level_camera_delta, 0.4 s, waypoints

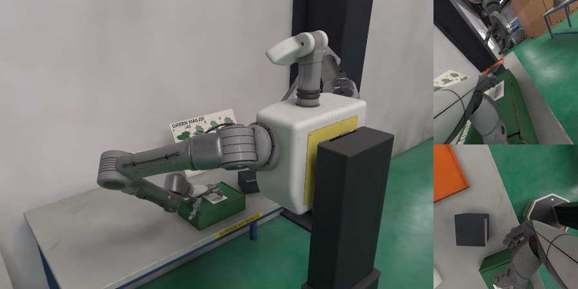R 159 746 1501, -82 45 34, 42 89 -18, 64, tips 12 11 134, 25 91 136, 7 90 135, -12 91 132. L -70 862 1345, 14 98 15, -67 20 -72, 104, tips 6 39 114, 25 -142 112, 6 -143 112, -12 -144 108. Base. Camera 1726, -1 39 92, 100 3 0

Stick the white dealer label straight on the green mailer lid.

R500500500500500500501t500500500i500500500m500500500r500500500 L508505507500500500500t500500500i500500500m500501500r500500500 B500500500
